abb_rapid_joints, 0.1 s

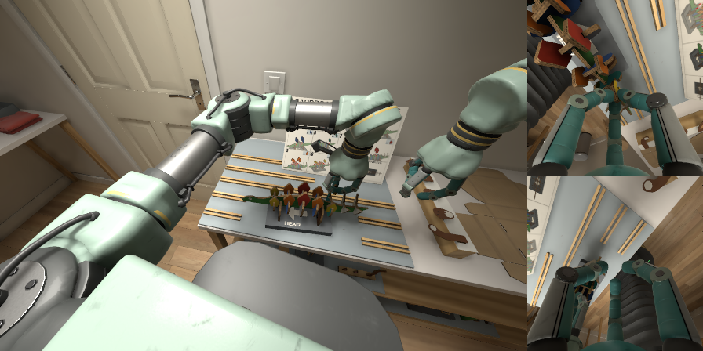R joints 114 44 -105 106 -107 105 14, 473 -226 237, 0 0 -100, -98 -22 0, 24, tips 0 -20 146, 17 10 146, -17 10 146. L joints 90 5 -83 92 -133 117 59, 470 -60 174, 6 -2 -100, 98 20 5, 1, tips 0 12 145, 6 -4 144, -6 -4 144. Torso joints 353. Base. Camera 100 26 586, 62 23 -75, 35 -94 0
T_ROB_R: MoveAbsJ [113.6,44.0,-105.2,106.5,-106.9,105.0,14.1], vmax, fine, tool0;
T_ROB_R: g_MoveTo 24.0;
T_ROB_R: Set_thumb [0.0,-20.3,146.5];
T_ROB_R: Set_index [17.2,10.2,146.3];
T_ROB_R: Set_middle [-16.9,10.1,146.3];
T_ROB_L: MoveAbsJ [89.7,5.2,-83.1,92.2,-132.9,117.4,58.6], vmax, fine, tool0;
T_ROB_L: g_MoveTo 1.5;
T_ROB_L: Set_thumb [0.0,11.7,145.0];
T_ROB_L: Set_index [6.2,-4.1,144.0];
T_ROB_L: Set_middle [-5.7,-4.2,144.1];
Set_torso [353.2];
Set_base [0.0,0.0,0.0];

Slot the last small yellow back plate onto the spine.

T_ROB_R: MoveAbsJ [113.5,44.1,-105.2,106.6,-107.0,105.0,14.2], vmax, fine, tool0;
T_ROB_R: g_MoveTo 24.4;
T_ROB_R: Set_thumb [0.0,-20.2,146.5];
T_ROB_R: Set_index [17.2,10.1,146.5];
T_ROB_R: Set_middle [-17.2,10.2,146.4];
T_ROB_L: g_MoveTo 8.1;
T_ROB_L: Set_thumb [0.0,-11.6,129.6];
T_ROB_L: Set_index [-1.8,10.9,135.0];
T_ROB_L: Set_middle [2.3,12.8,134.1];
